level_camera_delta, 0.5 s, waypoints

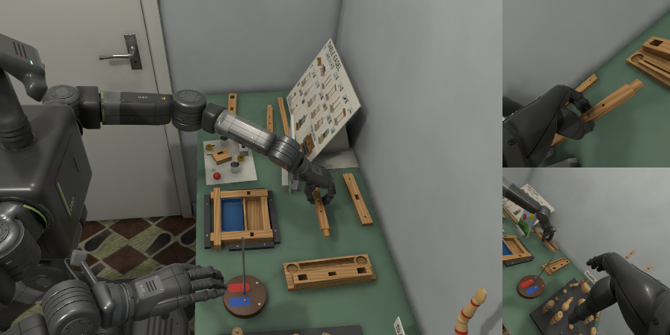R -115 709 381, 37 91 21, 80 -42 43, 96, tips 15 -12 123, 21 106 124, 4 106 125, -13 107 122, -28 104 102. L 195 953 818, 2 100 2, -100 2 -7, 17, tips 15 -33 124, 23 -65 125, 7 -64 126, -10 -42 56, -22 -42 51. Base. Camera 1021, 0 71 71, 100 0 0

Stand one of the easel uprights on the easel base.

R499500500500500500500 L462450469525525472486t503479492i499510497m499511496r500499499l501501501 B500500500
